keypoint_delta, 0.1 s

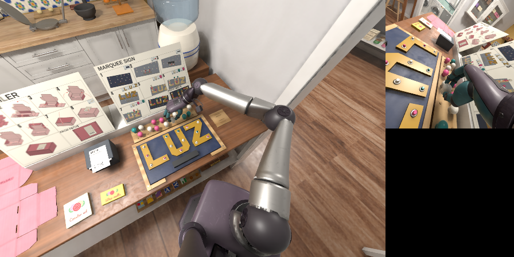R -109 641 445, -21 98 -6, -94 -21 -27, 18, tips 15 29 124, 24 63 126, 6 62 125, -10 41 58, -22 40 53. Base. Camera 717, 0 86 51, 100 0 0

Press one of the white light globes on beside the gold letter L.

R476493438484497490514502493t502521493i498488496m500490495r500500499l500501498 B500500500
